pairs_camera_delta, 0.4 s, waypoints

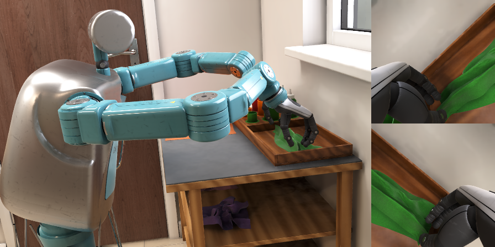R 315 52 1137, 9 96 28, 100 -9 -1, 21, tips 15 30 124, 21 65 125, 4 67 125. L 300 -11 1338, 9 96 28, -99 12 -11, 19, tips 16 -31 123, 21 -63 125, 4 -67 125. Base. Camera 442, -9 -96 -28

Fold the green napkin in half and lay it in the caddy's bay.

R: position x=+2 y=+17 z=+5 rotation rx=+0.1 ry=+0.3 rz=+0.0 grip=+3 thumb thumb_x=-1 thumb_y=-3 thumb_z=+0 index index_x=+0 index_y=+2 index_z=+0 | L: position x=+2 y=+14 z=+5 rotation rx=+0.0 ry=+0.0 rz=-0.1 grip=+4 thumb thumb_x=-1 thumb_y=+4 thumb_z=+2 index index_x=+0 index_y=-3 index_z=+1 middle middle_x=+0 middle_y=+1 middle_z=+1
